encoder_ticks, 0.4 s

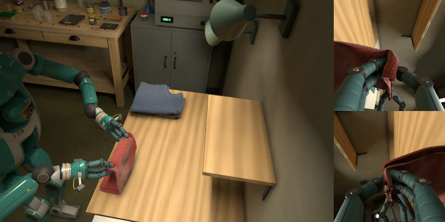R joints 30 37 -29 116 17 -40 -144, 555 -89 972, 83 49 -26, -29 -1 -96, 1, tips 0 -9 144, 12 8 145, -12 10 145. L joints 37 45 -48 111 -25 -31 -102, 564 79 968, 88 -48 -7, 7 -2 100, 3, tips 0 11 145, 12 -11 147, -12 -8 146. Torso joints 486. Base. Camera 865 -614 1783, -13 74 -66, 98 20 3
2387,2469,1720,3365,2247,1588,413,1,0,-9,144,12,8,145,-12,10,145,2469,2562,1502,3312,1765,1691,883,3,0,11,145,12,-11,147,-12,-8,146,486,0,0,2048

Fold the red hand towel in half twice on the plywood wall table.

2429,2480,1712,3331,2326,1546,412,0,0,15,129,12,-11,135,-12,-9,136,2538,2594,1455,3300,1899,1664,879,0,0,-3,139,12,1,142,-12,1,142,485,0,0,2048
